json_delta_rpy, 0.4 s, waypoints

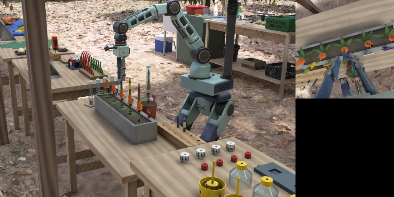R 560 -146 998, 0 0 -100, -25 -97 0, 32. Camera 1863 1502 1550, -64 -70 -31, -74 67 1

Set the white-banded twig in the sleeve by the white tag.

{"arm": {"position": {"x": 0.0, "y": 0.1, "z": 37.0}, "rotation": {"roll": 0.0, "pitch": 0.0, "yaw": 14.1}}}
